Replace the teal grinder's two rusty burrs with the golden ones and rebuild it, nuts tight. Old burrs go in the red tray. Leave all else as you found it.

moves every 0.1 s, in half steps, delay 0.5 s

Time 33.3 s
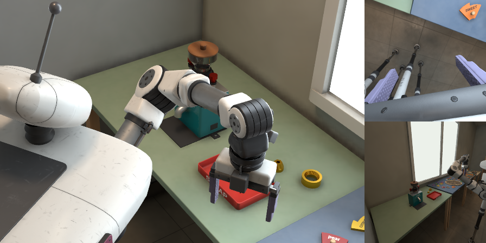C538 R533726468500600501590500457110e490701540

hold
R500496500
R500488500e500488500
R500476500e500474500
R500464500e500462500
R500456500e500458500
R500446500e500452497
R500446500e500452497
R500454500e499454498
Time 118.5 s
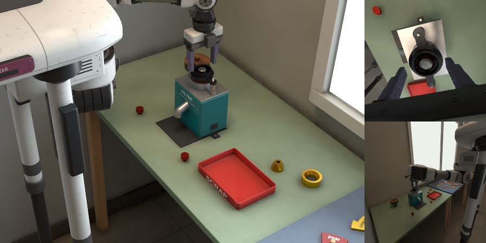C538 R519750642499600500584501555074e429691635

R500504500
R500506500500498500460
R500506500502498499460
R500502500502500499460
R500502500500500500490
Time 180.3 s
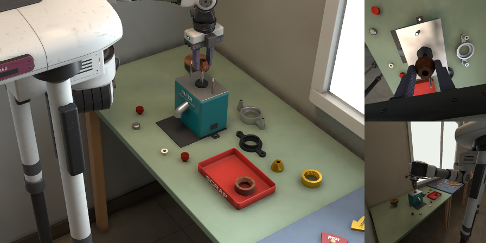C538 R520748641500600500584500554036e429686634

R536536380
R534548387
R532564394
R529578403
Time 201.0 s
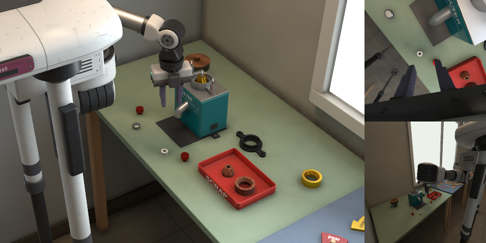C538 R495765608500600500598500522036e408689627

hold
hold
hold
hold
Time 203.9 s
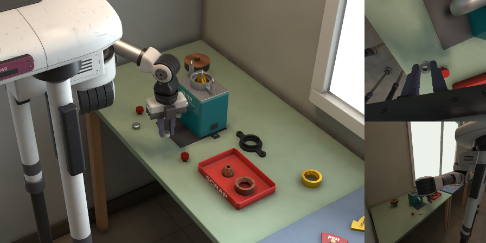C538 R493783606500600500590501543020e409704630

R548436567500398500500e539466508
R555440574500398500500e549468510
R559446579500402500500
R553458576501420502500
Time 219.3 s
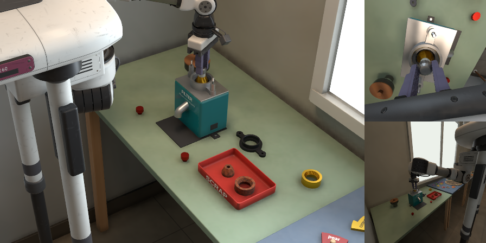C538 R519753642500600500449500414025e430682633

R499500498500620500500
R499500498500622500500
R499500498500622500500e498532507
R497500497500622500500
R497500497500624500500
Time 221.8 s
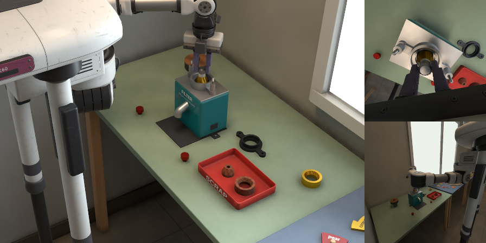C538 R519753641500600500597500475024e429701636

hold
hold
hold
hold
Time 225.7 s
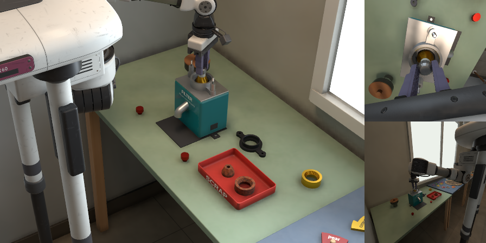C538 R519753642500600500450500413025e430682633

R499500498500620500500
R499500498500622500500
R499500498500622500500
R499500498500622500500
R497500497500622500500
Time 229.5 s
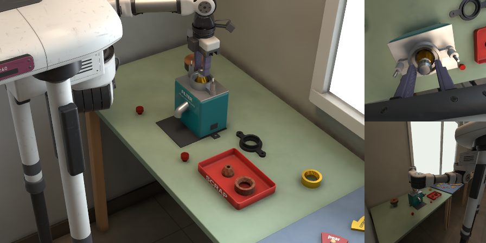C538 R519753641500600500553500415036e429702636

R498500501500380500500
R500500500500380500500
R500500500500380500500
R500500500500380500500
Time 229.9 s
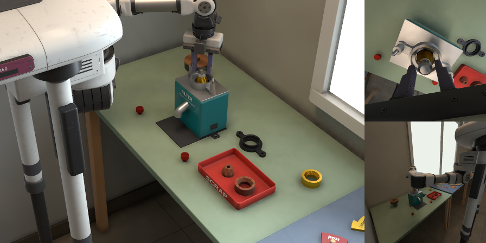C538 R519753641500600500596500472036e429702636

R500500500500380500500
R500500500500380500500
R500500500500380500500
R500500500500380500500
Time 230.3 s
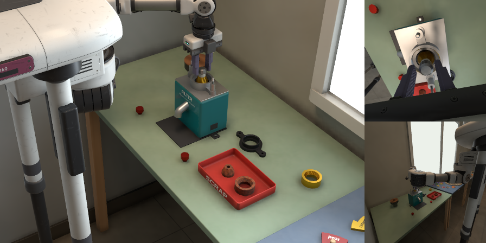C538 R519753641500600500577500564036e429699636

R500500500500380500500e499492498
R500500500500380500500
R500500500500380500500
R500500500500380500500
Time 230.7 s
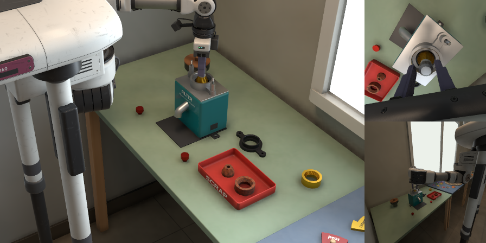C538 R519753641500600500501500600036e429696636

R500500500500380500500
R500500500500380500500
R500500500500380500500
R501498502500380500500
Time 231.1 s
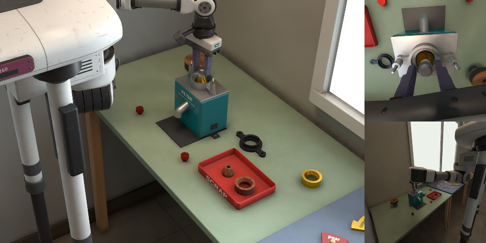C538 R519753641500600500424500565036e429693635

R500500500500380500500e502480496
R500500500500388500464
R500500500500426500500
R500500500500466500500
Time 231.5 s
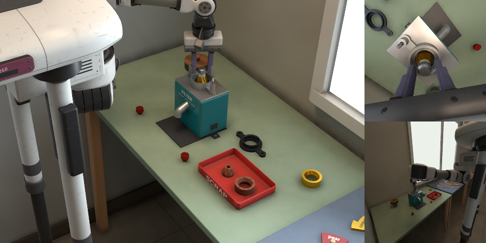C538 R519754641500600500401500485036e429689635

R500500500
hold
hold
hold
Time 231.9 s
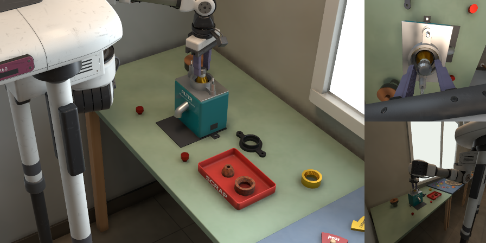C538 R519753641500600500438500422036e429684634

hold
R499500498500548500500
R499500498500596500500
R499500498500620500500
R499500498500622500500e497526505
R499500498500622500500
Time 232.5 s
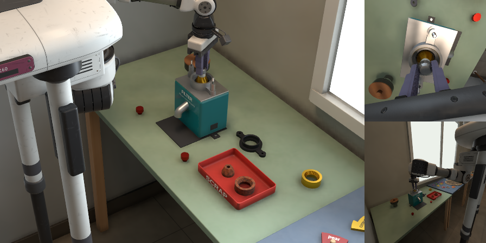C538 R519753642500600500450500413024e430683633

R499500498500622500500
R497500497500622500500
R497500497500622500500e498524504
R497500497500622500500
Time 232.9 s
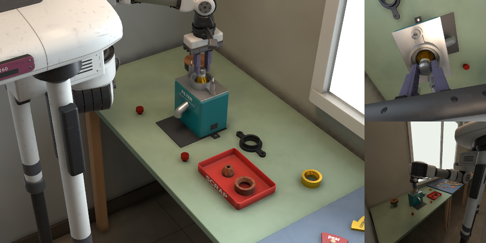C538 R519753642500600500408500461024e429686634

R497500497500622500500
R497500497500622500500
R497500497500622500500
R496500498501622502500
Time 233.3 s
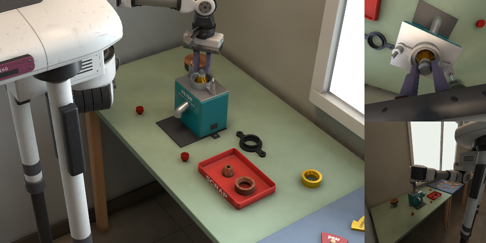C538 R519753642500600500411500545024e429691635

R496500498501622502500e500522503
R496500498500622500500
R497500500500622500500
R497500500500622500500
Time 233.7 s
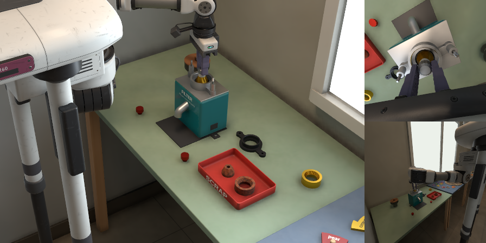C538 R519753642500600500466500594024e429695636

R497500500501622502500
R497500500501622502500
R497500500500622500500
R497500500500622500500
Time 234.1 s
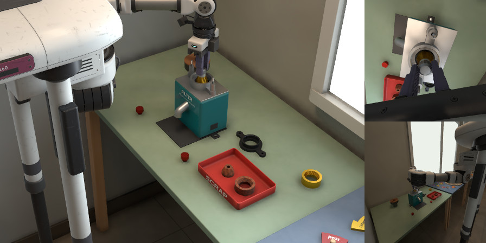C538 R519754641500600500559500581024e429698636

R499500498500622500500e501518502
R499500498500622500500
R499500498500616500512
R499500498500578500500
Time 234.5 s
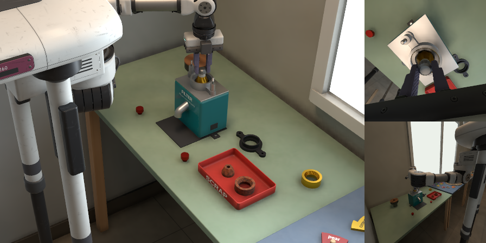C538 R519754641500600500600500507024e429700636

R499500498500536500500
hold
hold
hold
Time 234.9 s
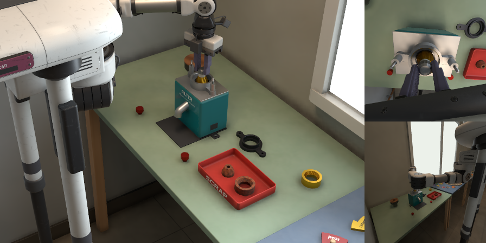C538 R519754641500600500577500436024e429703636

hold
hold
hold
R500500500500452500500
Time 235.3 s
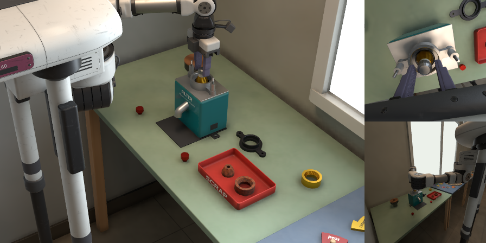C538 R519754641500600500550500413036e429703636

R500500500500404500500
R500500500500382500500
R500500500500380500500
R498500501500380500500
R498500501500380500500
R500500500500380500500
R502500499500380500500e500496500
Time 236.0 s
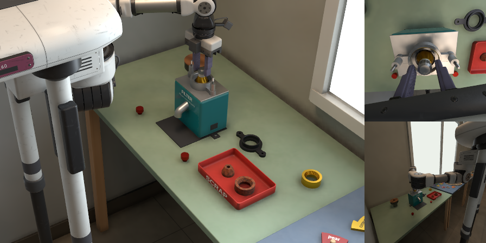C538 R519754641500600500575500434036e429702636

R502500499500380500500
R500500500500380500500
R500500500500380500500
R498500501500380500500
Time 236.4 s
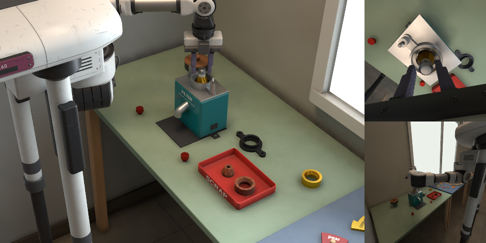C538 R519754641500600500599500515036e429700636

R498500501500380500500
R501500502500380500500
R502500499500380500500
R500500500500380500500e499492498
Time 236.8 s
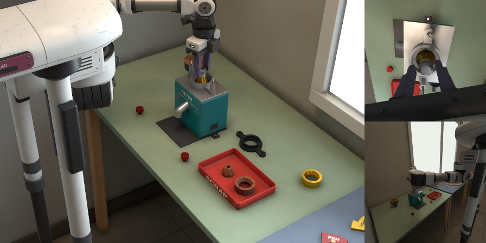C538 R519754641499600500553500585036e429699636

R500500500500380500500
R500500500500380500500
R500498500500380500500
R500498500500380500500
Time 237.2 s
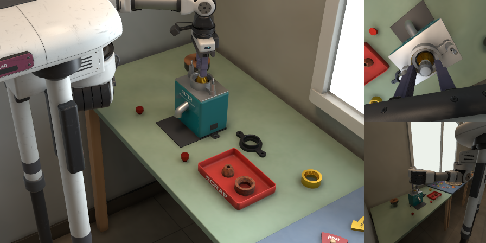C538 R519754641499600500469500595036e429696636

R500500500500380500500e502488499
R500502500500380500500
R500500500501380502500
R500500500501388502464
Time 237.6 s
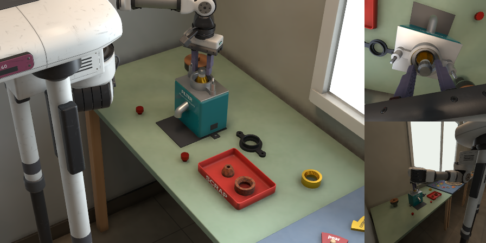C538 R519754641500600499407500538036e429693636

R500500500500426500500
R500500500499466498500
hold
hold
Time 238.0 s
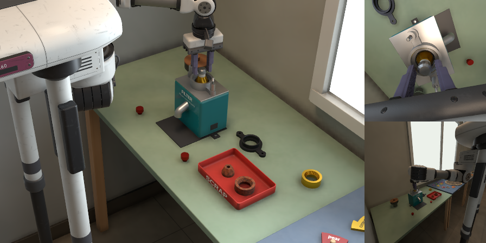C538 R519754641500600500411500454036e429690635

hold
hold
hold
R499500498500548500500
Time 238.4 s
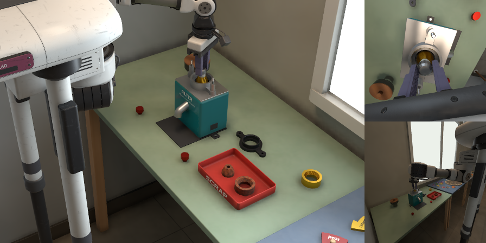C538 R519754642500600500449500414025e429687635

R499500498501596502500
R499500498501618502500e498524504
R499500498500620500500
R499500498500622500500
R497500497500622500500
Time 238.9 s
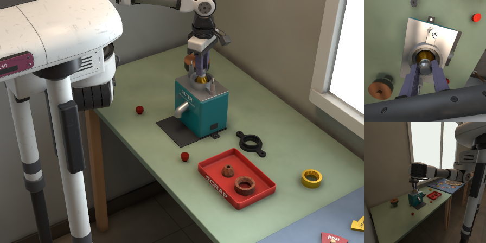C538 R519754642500600500448500415024e429687635

R497500497498620501500
R497500497498620501500
R497500497498622501500
R497500497500622500500e498518501
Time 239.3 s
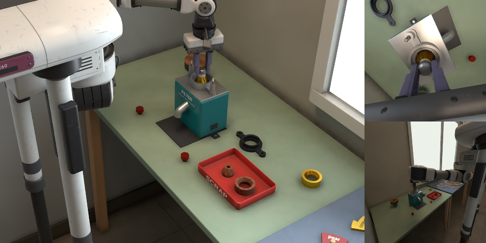C538 R519754642500600500402500481024e429691635

R497500497500620500500
R497500497498620501500
R496500498500622503500
R496500498501622502500
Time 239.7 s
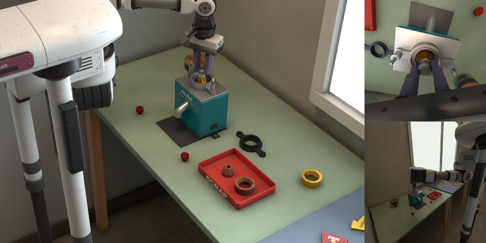C538 R519754642500600500421500561024e429694636

R496500498500620500500e501516502
R497500500500620500500
R497500500501622502500
R497500500501620502500
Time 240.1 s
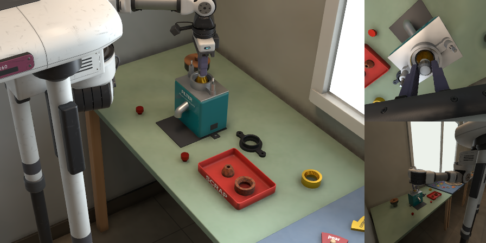C538 R519754641500600500495500600024e429697636

R497500500500606500500
R497500500500592500500
R497500500500582500500e500510500
R497500500500574500500
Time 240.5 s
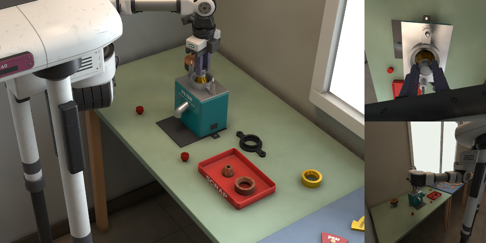C538 R519754641500600500572500569024e429699636

R499500498500566500500
R499500498501560502500
R497500500501554502500
R498500501500546500500
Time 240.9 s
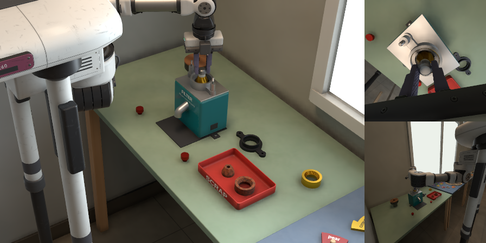C538 R519754641500600500599500511024e429700636

R498500501500528500500
hold
hold
R499500498500504500511
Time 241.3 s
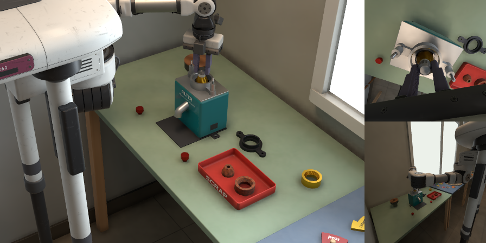C538 R519754641500600500594500465024e429702636

R499500498500504500516
hold
hold
hold
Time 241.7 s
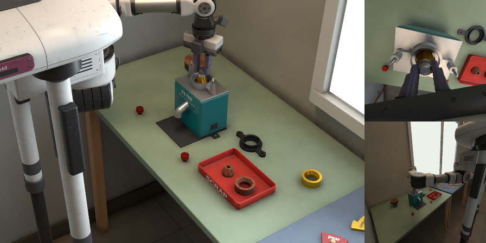C538 R519754641500600500585500447024e429702636

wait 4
R501496502
R501478502
R502460499500500500534
R514450488500498500500
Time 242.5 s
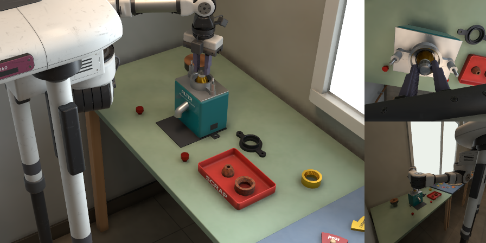C538 R519754641500600500584500446031e429702636

R529450475500494500500
R556464451498490501500
R580484430500488500500
R593506418500486500500
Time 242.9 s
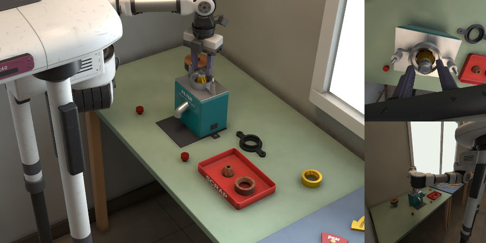C538 R519752641500600500584500446040e429701636

R596520415500482500500
R596528415500480500500e608510496
R596534415500480500500
R593542415499480498500
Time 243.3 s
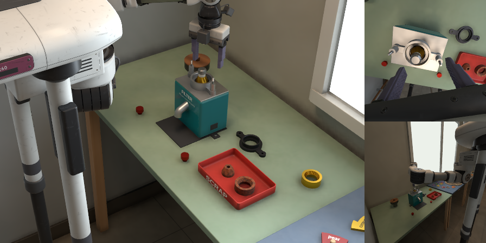C538 R525743636500600500586500449074e435696637

R592546417499480498500
R592548419500480500500
R590552421500480500500
R589556422502480499500
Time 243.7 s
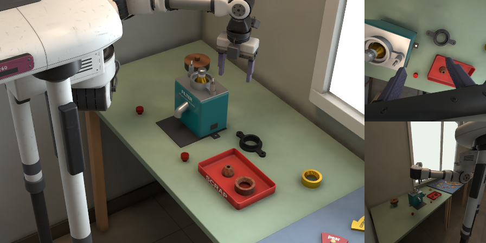C538 R545746619499600500592501460074e457695637

R587560423500480497500
R584566426500482497500
R581572429500482500500
R574580435500484500500
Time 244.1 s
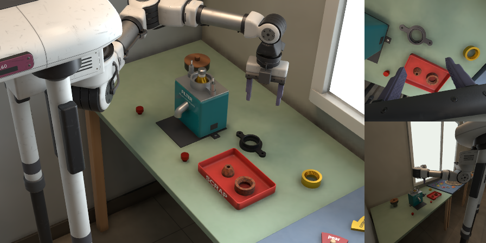C538 R562754603499600499596501472074e480698632

R563584445502486499500
R542574463500490497500
R523558480
R509532495500498497500
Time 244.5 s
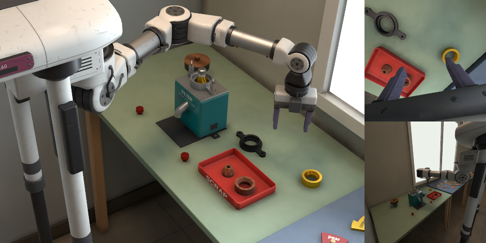C538 R583767585499600500599501488074e500704621

hold
R498500501500500500500
hold
R500504500
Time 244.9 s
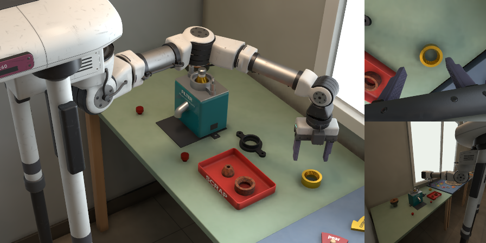C538 R595782573499600500600501498074e514713608

R503522495
R505542493
R503552495
R503546500
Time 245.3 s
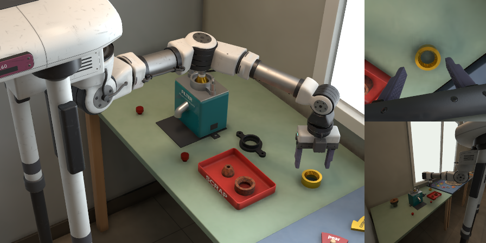C538 R597788572500600500600500500074e515715607

R500530500
hold
hold
hold
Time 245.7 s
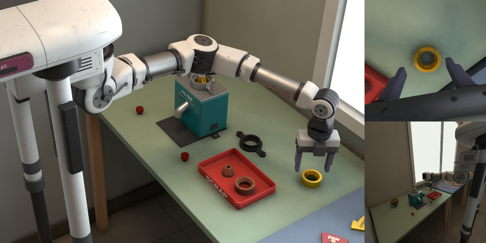C538 R597792571499600500600501500074e515718606

R500500500500500500475
R501502502500500500460
R503504500500500500460
R502502499500500500460
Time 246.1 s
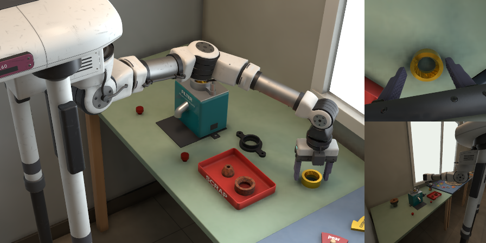C538 R598799571499600500600501500074e516721604

R499502498500500500490
R499500498500500500490
R500490500500500500490
R498474501
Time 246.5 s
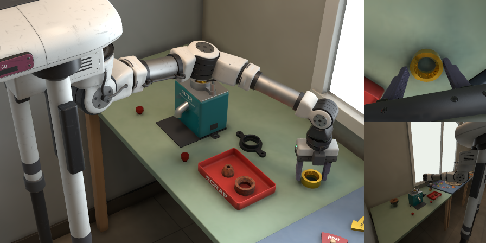C538 R598799571500600500600500500058e516721604

R489442512500496500500e483480523
R473418527500492500500e468466542
R453406544500488500500
R437406555500486500500
R425410566498484501500
